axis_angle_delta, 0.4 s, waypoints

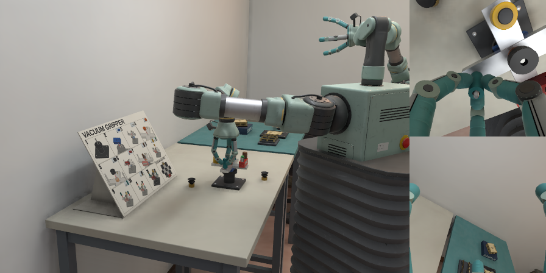R 424 -217 561, 82 57 -7, 58 -81 12, 142, tips 0 -82 147, 71 41 147, -71 41 147. L 387 293 113, 0 0 -100, 65 -76 0, 12, tips 0 13 146, 14 -7 146, -11 -7 146. Base. Camera -740 1062 538, 83 -50 -24, -51 -86 1

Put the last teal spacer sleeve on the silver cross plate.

right position: 0.0 0.0 0.0; rotation: 0.03 1.00 0.03 0.1
left position: 0.0 0.0 -0.4; rotation: 0.14 0.74 -0.66 0.1; gripper: 1.5; thumb: 0.0 0.2 0.0; index: 0.2 -0.1 0.0; middle: -0.3 -0.1 0.0
base: 0.0 0.0 0.0
